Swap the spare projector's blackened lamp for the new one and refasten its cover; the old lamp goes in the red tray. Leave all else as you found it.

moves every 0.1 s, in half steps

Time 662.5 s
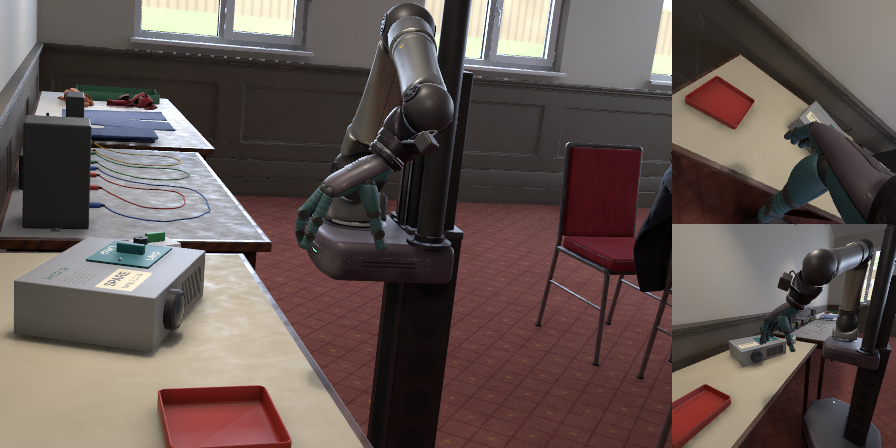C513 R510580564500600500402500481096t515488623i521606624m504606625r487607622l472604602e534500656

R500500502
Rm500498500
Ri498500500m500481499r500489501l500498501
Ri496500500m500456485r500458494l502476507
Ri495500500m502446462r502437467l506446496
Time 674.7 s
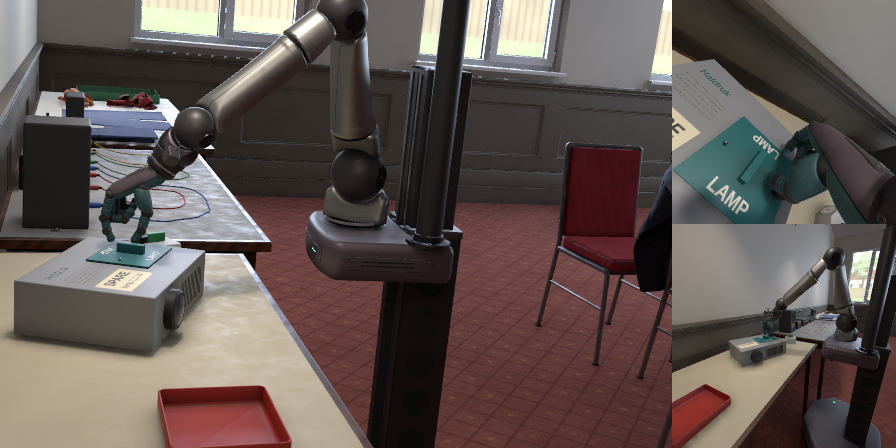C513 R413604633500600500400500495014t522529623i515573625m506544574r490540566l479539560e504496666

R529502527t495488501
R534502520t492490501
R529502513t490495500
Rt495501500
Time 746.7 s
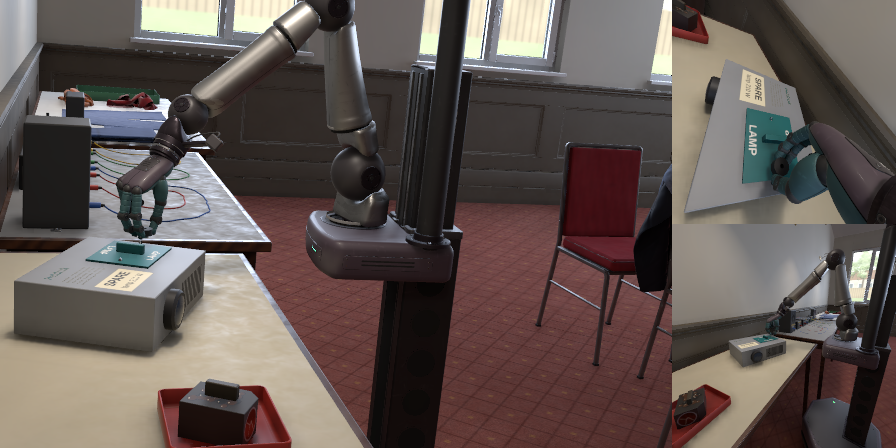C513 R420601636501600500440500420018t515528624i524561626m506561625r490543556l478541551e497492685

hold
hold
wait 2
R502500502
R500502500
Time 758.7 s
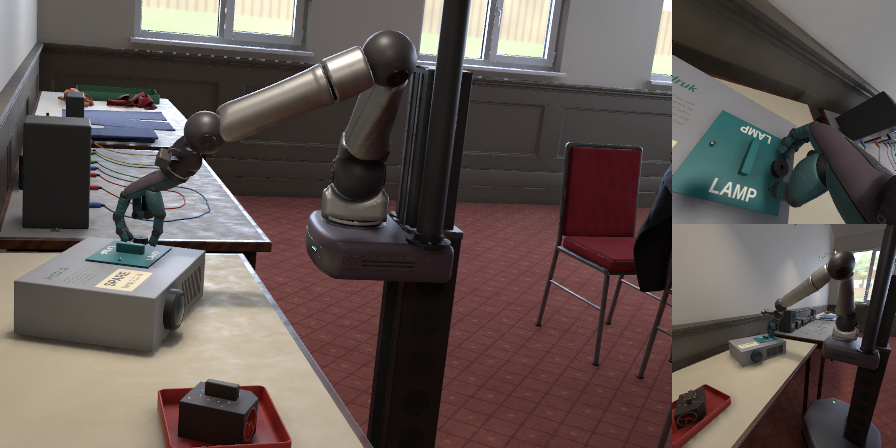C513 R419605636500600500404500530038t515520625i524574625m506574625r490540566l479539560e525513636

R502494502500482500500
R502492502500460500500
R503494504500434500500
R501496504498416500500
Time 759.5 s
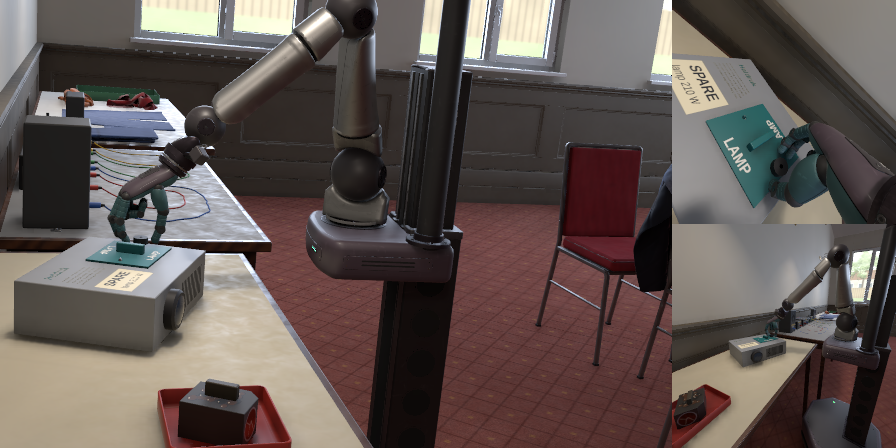C513 R419604636501600500407501463038t515520625i524574625m506574625r490540566l479539560e507494668

R502494502498438502500e442486587
R500496502500434502500
R500496500500430500500
R500494500498420500500
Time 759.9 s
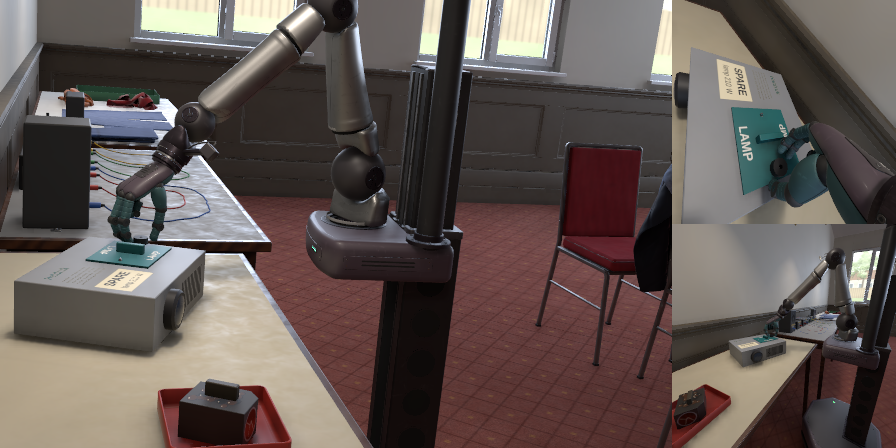C513 R419604636501600501427501432038t515520625i524574625m506574625r490540566l479539560e498493681

R502496500498406500500
R502496502498394500500
R502498502498388500500
R503500504498386500500
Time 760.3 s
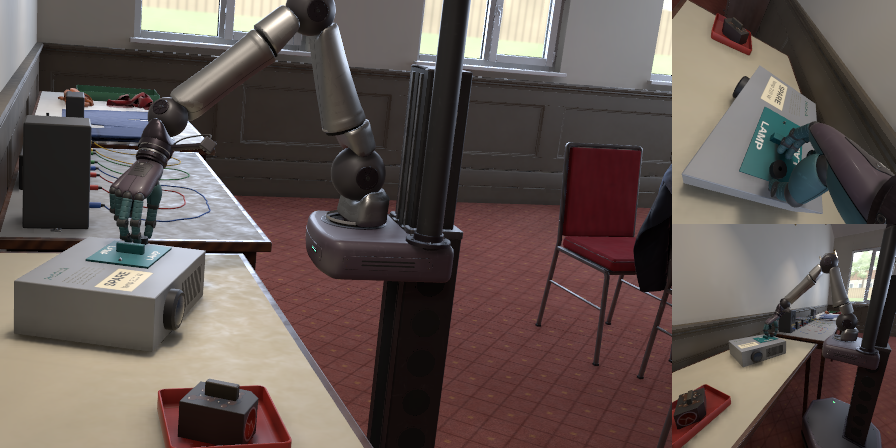C513 R419603635500600500478500402038t515520625i524574625m506574625r490540566l479539560e488495686

R503500506498386500500
R503500506500386500500
R503500506500386500500
R503500506500386500500e426552474
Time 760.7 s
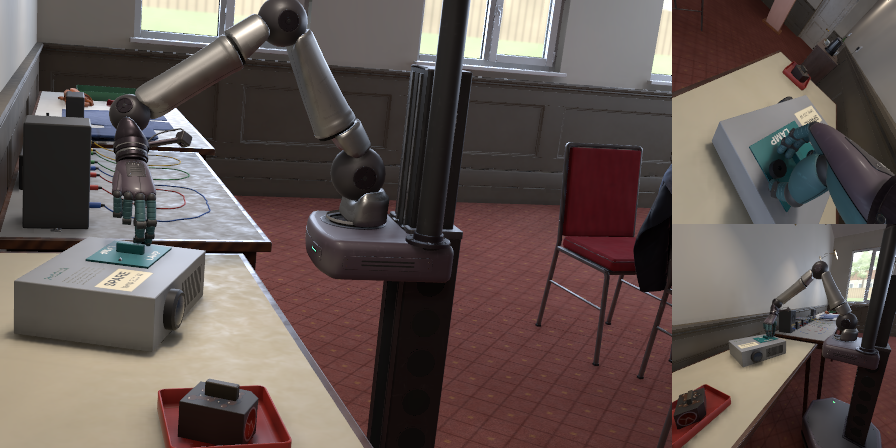C513 R420603636499600500543500410038t515520625i524574625m506574625r490540566l479539560e475502686

R503500506500386498500
R505502503502398498500
R503506504502416500500t500501500i500499500m500499500
R503506504502444500500t500505500i500495500m500495500
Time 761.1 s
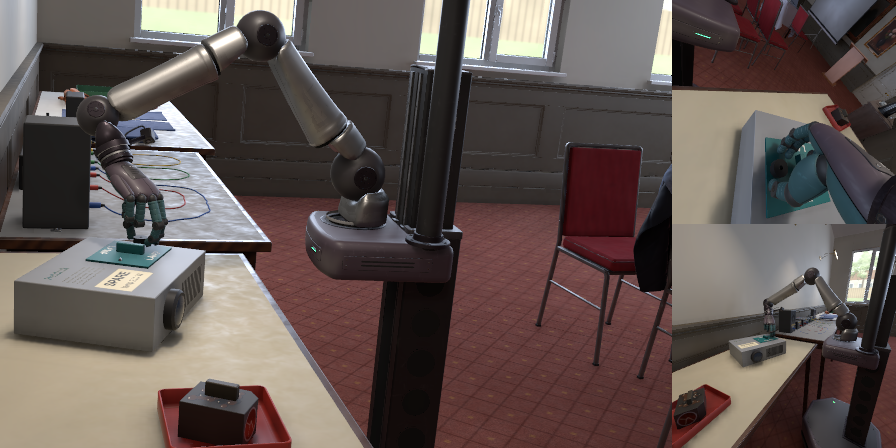C513 R420604636500600500582500443038t515520625i524573625m506573625r490540566l479539560e465510682

R502504502500470500500
R502500502500488500500t500505500i500495500m500495500
Rt500505500i500495500m500495500
Rt500505500i500495500m500495500
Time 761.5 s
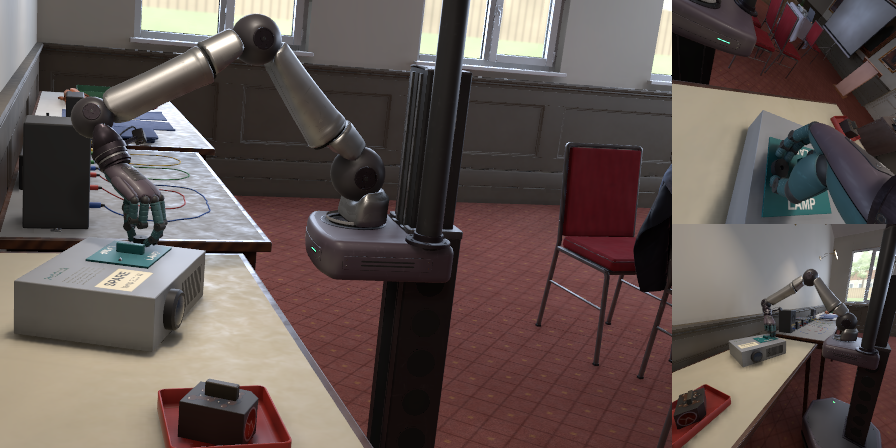C513 R420604636500600500589500454025t515526625i524566625m506566625r490540566l479539560e463512680

Rt500499500i500495500m500495500
Ri500495500m500495500
Ri500495500m500495500
Ri500495500m500500499
hold
Rt500510498i499497499m500495498l500500499
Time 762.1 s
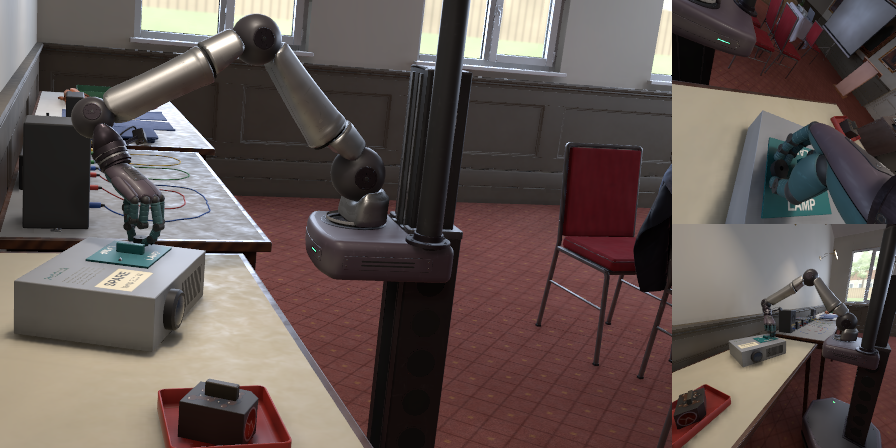C513 R420604636500600500589500454022t515524625i525559626m506562625r490540566l479539560e463512680

Rt501517496i498494497m500492498r500500497l500500497
Rt500511498i499496498m500495499
Rt500512497i499495498m499494498r500500497l501500497
Rt500513497i499493498m499493498r500500497l501501498
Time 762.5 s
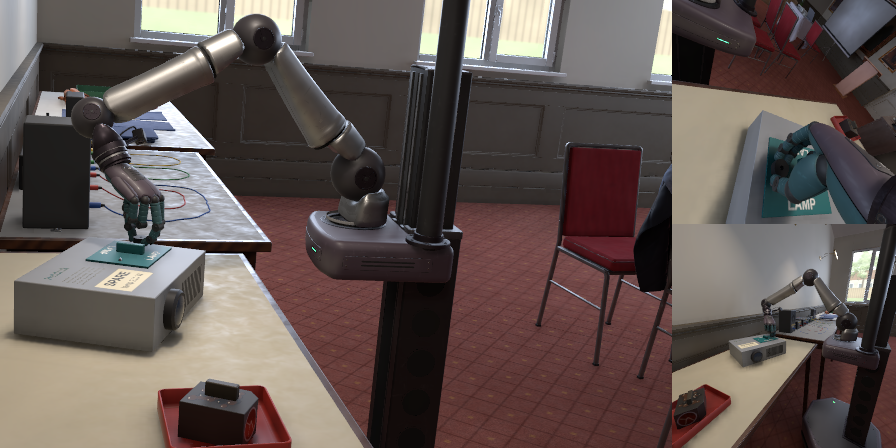C513 R420604636500600500589500454019t516527624i524560625m506561625r490540562l479540556e463512680

Rt501514496m500492497l501501498
Rr500500497l500500498
Rl500500498
R500498502500502500500r500501497l500500498
R500498502500516500500
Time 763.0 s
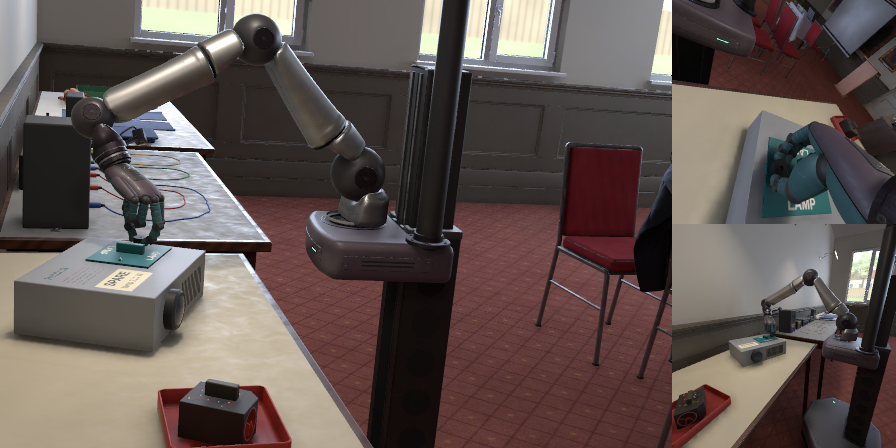C513 R420604636500600500589500454018t516527624i524559625m507561625r490540559l479540553e463512680

R500498502500536500500l500501498
R500498502500560500500t500514497m499492497r499501498
R500498502500578500500
R500498502500590500500t501515496r499501499l500501499
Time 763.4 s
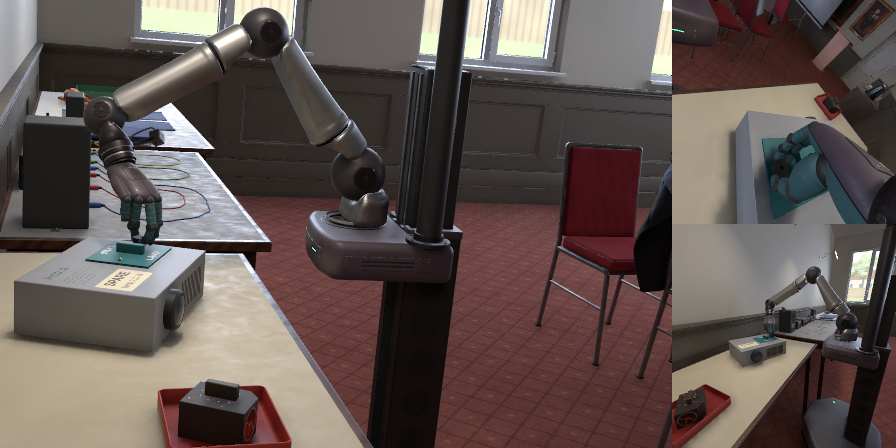C513 R420604636500600500568500427018t515527624i524559625m506561625r490542556l478541551e466508683

R500498502500596500500t501514497r500502499e556456517
R498498502500598500500t501516495i498493497m499491496
R498498502500596502500t501514496m499492496
R498498502498596502500i498494498
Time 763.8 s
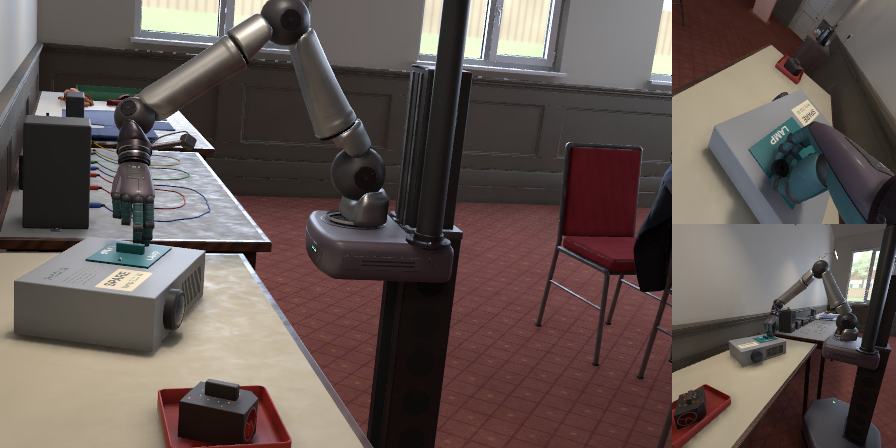C513 R420605636501600500519500402018t515527624i524559625m506561625r490543556l478542551e476501686

R498498502498596502500
R499498504500598500500m500492497
R499498504500596500500
R499498504500596502500
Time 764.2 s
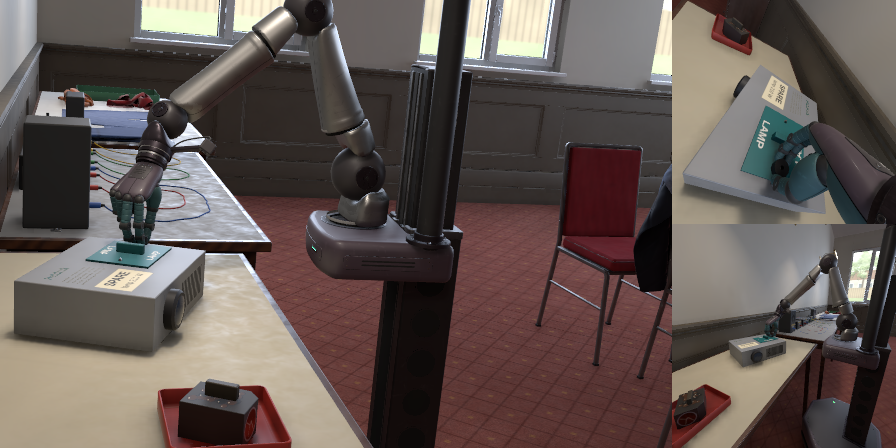C513 R419605636501600500464500407018t515527624i524560625m506561625r490543556l478542551e487496686

R499498504500594502500
R501498506500588502500t501513497
R501500506500580500500t501515496i499492497m500490496
R501500506500572500500t501518495i499490496m500489495
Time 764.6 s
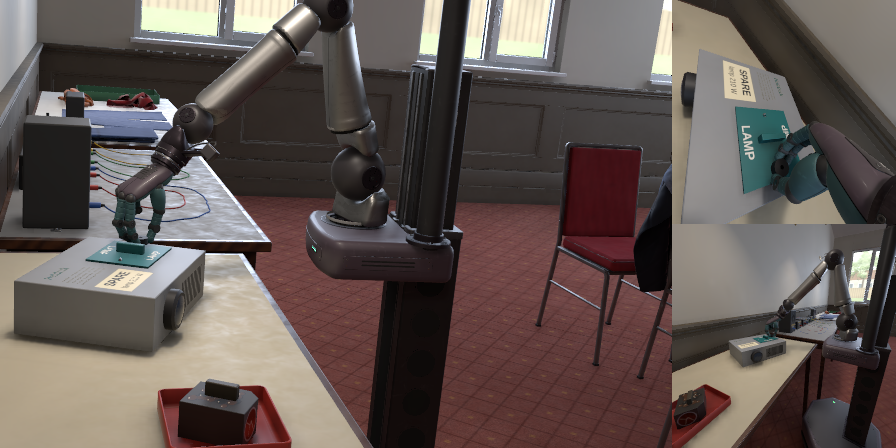C513 R419605636501600500423500436018t515528624i524560625m507561625r490543556l478542551e496493683

R501500506500566500500i498489496m499488494
R501500504500562500500t501518495m499488495e560510416
R501500506502560500500
R501500506502564500500e574530388
